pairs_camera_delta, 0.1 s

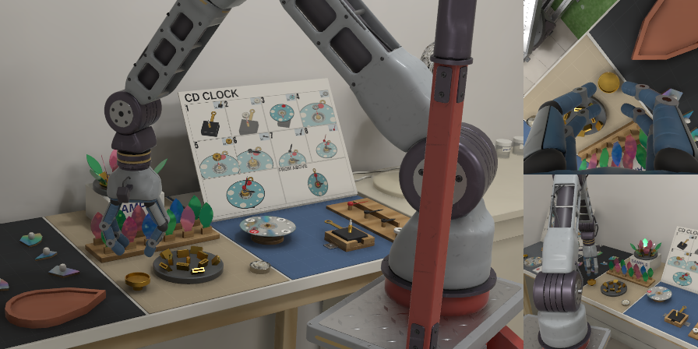R -228 127 1575, -3 95 31, -100 -5 7, 35, tips 18 -27 146, 18 23 145, -18 23 145, -18 -23 145. Base. Camera 1516, 4 -95 -30

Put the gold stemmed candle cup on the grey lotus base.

position x=+0 y=+0 z=+0 grip=+8 thumb thumb_x=+0 thumb_y=-2 thumb_z=+1 index index_x=+0 index_y=+6 index_z=+1 middle middle_x=+0 middle_y=+6 middle_z=+1 ring ring_x=+0 ring_y=-6 ring_z=+1 | base forward=+0 left=+0 turn_left=+0.0
